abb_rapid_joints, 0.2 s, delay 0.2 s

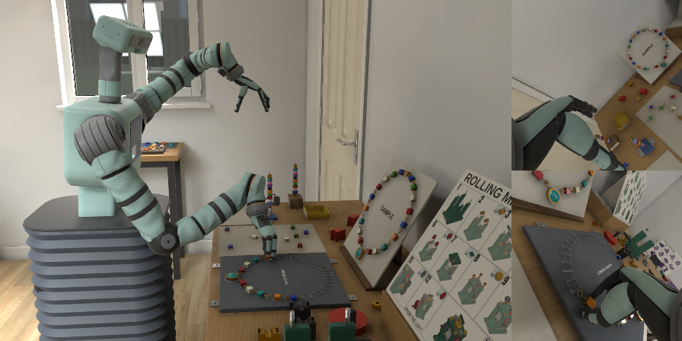R joints 30 1 -14 96 37 -159 151, 475 -205 21, 0 0 -100, 26 -97 0, 10, tips 13 23 104, 14 54 105, 6 37 59. L joints 119 70 -78 116 118 -100 105, 457 135 392, 0 0 -100, -100 0 0, 81, tips 13 10 103, 18 -89 104, 3 -90 105. Torso joints 268. Base. Camera 352 -1386 567, 7 97 -24, 100 -8 -1
T_ROB_R: MoveAbsJ [29.6,1.4,-14.0,95.6,37.2,-159.3,150.9], vmax, fine, tool0;
T_ROB_R: g_MoveTo 10.1;
T_ROB_R: Set_thumb [13.1,22.7,104.3];
T_ROB_R: Set_index [13.5,54.0,104.8];
T_ROB_R: Set_middle [5.5,36.8,59.1];
T_ROB_L: MoveAbsJ [119.1,69.7,-78.1,116.4,118.5,-99.7,105.0], vmax, fine, tool0;
T_ROB_L: g_MoveTo 80.6;
T_ROB_L: Set_thumb [12.7,10.3,103.3];
T_ROB_L: Set_index [17.8,-89.0,104.3];
T_ROB_L: Set_middle [3.4,-89.5,105.2];
Set_torso [268.3];
Set_base [0.0,0.0,0.0];

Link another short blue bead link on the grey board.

T_ROB_R: MoveAbsJ [29.8,-1.1,-12.4,98.3,36.6,-162.6,148.9], vmax, fine, tool0;
T_ROB_R: g_MoveTo 11.6;
T_ROB_R: Set_thumb [13.2,21.9,104.3];
T_ROB_R: Set_index [13.0,55.6,104.8];
T_ROB_R: Set_middle [5.5,36.8,60.1];
